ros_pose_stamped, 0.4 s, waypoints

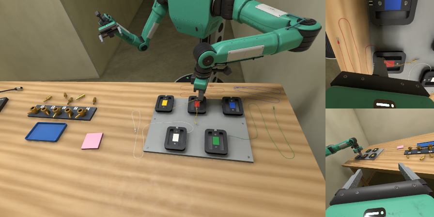R 576 -230 184, 39 91 -16, 90 -41 -14, 110. L 552 413 50, 2 -1 -100, 91 41 2, 0. Camera 1004 724 586, -40 -55 -74, -71 70 -13
right_pose: {position: {x: 0.5756, y: -0.2297, z: 0.1843}, orientation: {x: -0.664, y: -0.371, z: -0.514, w: 0.396}}
right_gripper: {position: 0.1100}
left_pose: {position: {x: 0.5521, y: 0.4130, z: 0.0503}, orientation: {x: 0.541, y: 0.841, z: 0.003, w: 0.011}}
left_gripper: {position: 0.0000}

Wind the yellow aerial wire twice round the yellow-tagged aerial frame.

right_pose: {position: {x: 0.5747, y: -0.2288, z: 0.1851}, orientation: {x: -0.663, y: -0.371, z: -0.515, w: 0.396}}
left_pose: {position: {x: 0.5279, y: 0.3487, z: 0.0408}, orientation: {x: 0.415, y: 0.910, z: 0.000, w: 0.003}}
left_gripper: {position: 0.0015}
